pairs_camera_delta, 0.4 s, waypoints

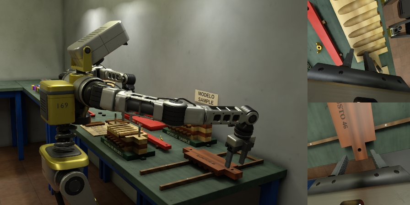R 322 240 1223, -14 92 36, 85 -8 52, 68. L -141 87 1628, -4 100 0, -100 -4 4, 30. Base. Camera 1400, 3 -98 -19

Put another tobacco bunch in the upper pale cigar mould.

R: position x=+0 y=-1 z=+0 rotation rx=+0.0 ry=+0.0 rz=-0.1 | L: position x=-45 y=-3 z=+110 rotation rx=+1.5 ry=-39.9 rz=-7.7 | base forward=+0 left=+0 turn_left=+0.0
